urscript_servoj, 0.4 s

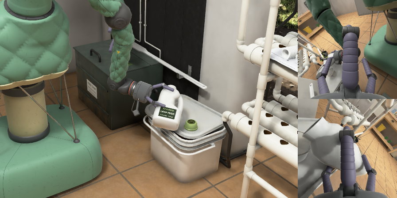R joints 18 108 16 54 36 -94 -81, 511 -296 341, 57 -80 -19, -19 -35 92, 94. L joints 13 84 16 54 -148 -86 30, 424 -11 528, -60 -78 -17, -80 60 3, 102. Torso joints 26. Camera -378 -1503 1187, 48 73 -49, 84 -54 2
servoj([0.3215, 1.8925, 0.2755, 0.9490, 0.6316, -1.6483, -1.4215]) # right
rq_move(20) # right
servoj([0.2260, 1.4593, 0.2821, 0.9413, -2.5867, -1.5078, 0.5180]) # left
rq_move(0) # left
set_torso([0.026])

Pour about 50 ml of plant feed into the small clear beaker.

servoj([0.3207, 1.8855, 0.2768, 0.9553, 0.6326, -1.6508, -1.4238]) # right
rq_move(43) # right
